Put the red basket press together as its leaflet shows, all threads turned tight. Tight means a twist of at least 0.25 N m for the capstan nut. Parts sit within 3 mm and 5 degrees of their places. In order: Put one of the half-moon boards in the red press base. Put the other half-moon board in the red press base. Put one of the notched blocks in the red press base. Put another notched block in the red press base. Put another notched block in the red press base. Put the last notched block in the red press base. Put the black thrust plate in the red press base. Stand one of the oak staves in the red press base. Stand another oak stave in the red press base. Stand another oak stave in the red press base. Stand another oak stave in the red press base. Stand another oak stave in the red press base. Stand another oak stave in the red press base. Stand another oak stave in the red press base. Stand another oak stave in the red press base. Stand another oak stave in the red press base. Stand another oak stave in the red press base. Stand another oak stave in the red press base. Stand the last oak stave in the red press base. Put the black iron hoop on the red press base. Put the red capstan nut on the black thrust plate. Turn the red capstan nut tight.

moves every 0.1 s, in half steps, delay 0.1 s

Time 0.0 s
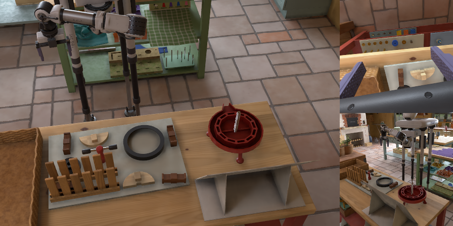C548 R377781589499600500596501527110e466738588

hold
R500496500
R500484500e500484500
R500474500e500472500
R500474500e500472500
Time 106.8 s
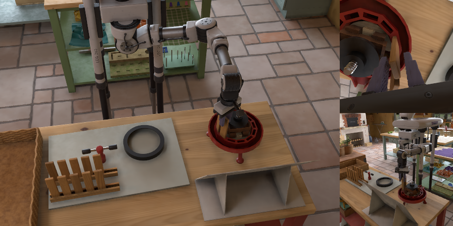C548 R560810518500600500422500437026e543757608

R501482502
R500454500
R488436497500498500500
R469432491500496500500
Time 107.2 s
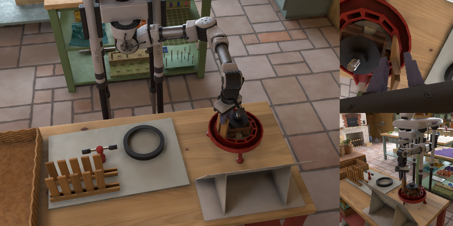C548 R560804519500600500423500437026e542753607

R437446482500490500500
R403466472500480500510
R379488467500472500500
R371500463500468500500
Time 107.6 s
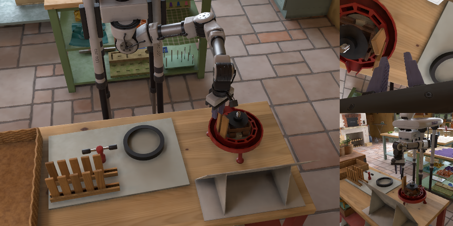C548 R544794514500600500430500429026e540747604

R368508462501466502500
R368512462501466502500e487488445
R368514462501466502500e485490439
R368514462500466503500
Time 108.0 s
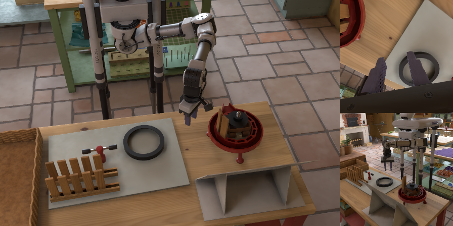C548 R516796506501600500449501414036e537744593

R368512462498466501500
R370512464500466500500e473504418
R368512462501466502500e469516411
R370512461500466503500e461512410
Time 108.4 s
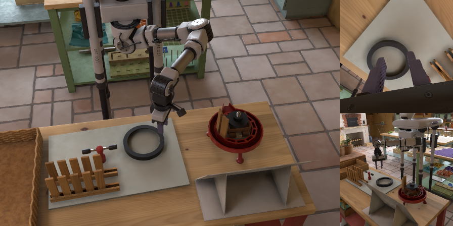C548 R488799499500600501471501404036e531743576

R370510461498466501500
R370512461500466500500
R370514461500464500500
R368516462498466501500
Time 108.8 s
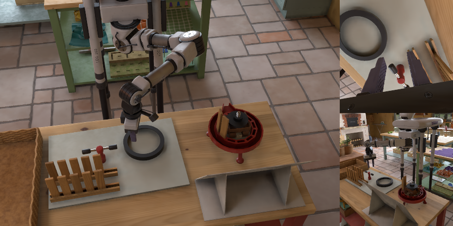C548 R461801491500600501496501400036e518741557

R374520463498470501500
R381528466498474501500e421512426
R407536474498480501500
R440542482
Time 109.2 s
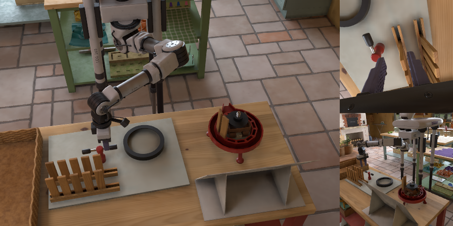C548 R435806484499600500517500401036e503743542

R473530490
R490514497
R498502501500500500500
hold
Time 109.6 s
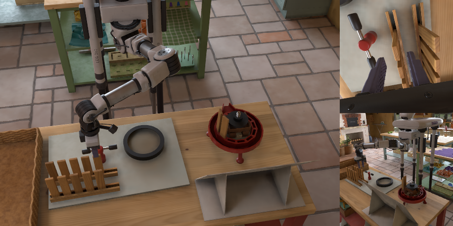C548 R429812482499600500519500402036e500745539

R502500499
R502510499
R500526500499500498500
R498540501
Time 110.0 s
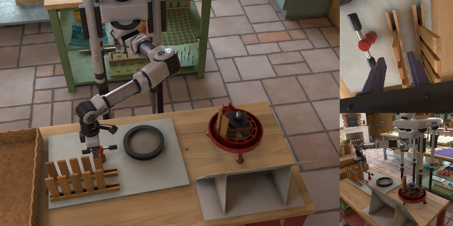C548 R429814482500600500519500402036e500746539

R498546501
R500544500
R500538500500500500464
R500524500
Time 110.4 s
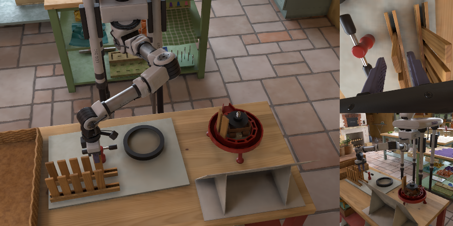C548 R429823482500600499520499402036e500749538

R500512500
hold
R500500500
hold
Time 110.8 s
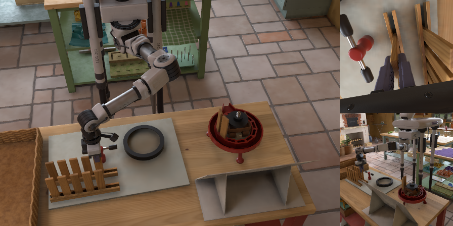C548 R429825482500600499520499402009e500750537

hold
R500480500500502500500
R500454500500504500500
R514432505500504500500
R534418510500504500500
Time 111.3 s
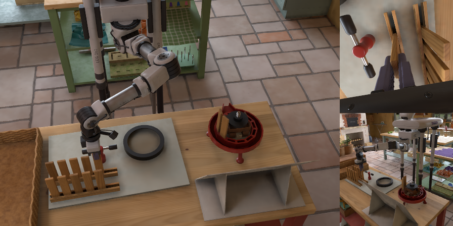C548 R430816482500600499518499402009e500746539

R566420516502506499500
R595428522502508499500e560474558
R613440526500510500500e579506564
R620450529500512500500e578518567
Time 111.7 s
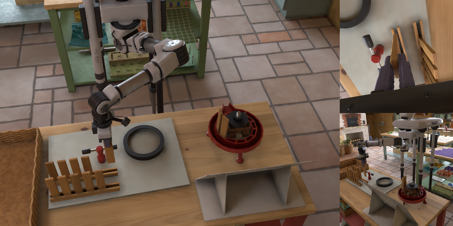C548 R448801486500600499512499401009e513741551

R623456526502514499500e568508572
R624458528502516499500e558498576
R624458528502516499500e552494578
R624460528500514500500e547496577
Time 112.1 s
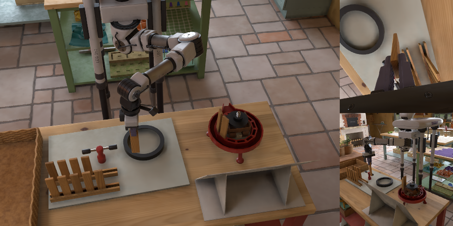C548 R474792492500600499501499400009e526742567

R624460528500514500500e539500570
R624458528502516499500e533502565
R624458528502516499500e523490565
R622458527500516500500e517484564
